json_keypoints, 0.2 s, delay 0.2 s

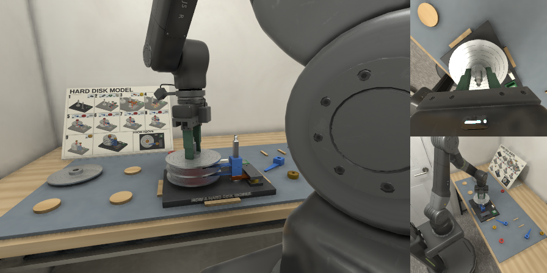R 453 42 100, 0 0 -100, 77 -64 0, 36. Base. Camera -23 175 261, 92 -32 -24, -34 -94 -3
{"arm": {"points": [452.7, 42.1, 220.0, 431.2, 59.8, 100.0, 474.0, 24.4, 100.0]}, "base": [0.0, 0.0, 0.000]}

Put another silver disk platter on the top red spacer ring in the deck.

{"arm": {"points": [452.1, 42.1, 219.4, 425.9, 63.7, 99.5, 478.0, 20.7, 99.4]}, "base": [-0.1, 0.0, 0.000]}
